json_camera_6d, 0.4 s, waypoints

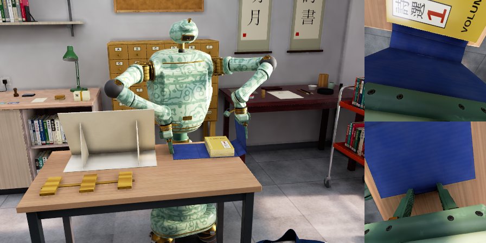R -59 153 1693, 19 93 32, 8 31 -95, 49. L 330 66 1699, 13 94 31, -8 -30 95, 91. Base. Camera 672, -1 -95 -30
{"right": {"position": [-0.059, 0.153, 1.693], "rotation": [0.978, -0.209, 0.012, 0.078, 0.308, -0.948], "gripper": 0.049}, "left": {"position": [0.330, 0.066, 1.699], "rotation": [-0.988, 0.146, -0.042, -0.085, -0.299, 0.950], "gripper": 0.091}, "base": [0.000, 0.000, 0.000]}

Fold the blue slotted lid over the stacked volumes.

{"right": {"position": [-0.058, 0.153, 1.693], "rotation": [0.978, -0.208, 0.010, 0.075, 0.310, -0.948], "gripper": 0.047}, "left": {"position": [0.328, 0.066, 1.700], "rotation": [-0.995, 0.079, -0.064, -0.085, -0.304, 0.949], "gripper": 0.091}, "base": [0.000, 0.000, 0.000]}
